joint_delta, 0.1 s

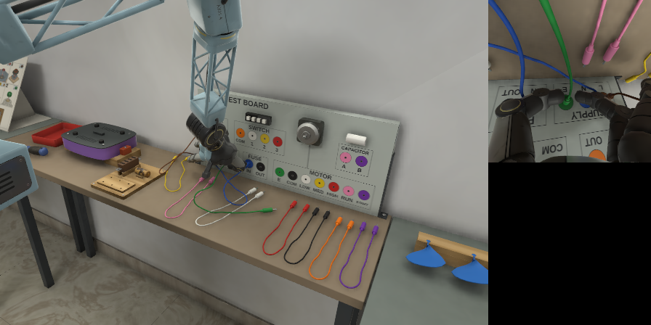R joints 43 65 29 107 -4 -23 -117, 808 -183 53, 67 7 -74, 6 99 14, 17, tips 0 -21 158, 30 124 158, 0 19 160, -30 124 157. Torso joints 644. Camera -172 -590 601, 84 29 -45, 34 -94 2

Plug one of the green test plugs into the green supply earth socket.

R503483498521501494503513t500494501i500500500m500508501r500501499
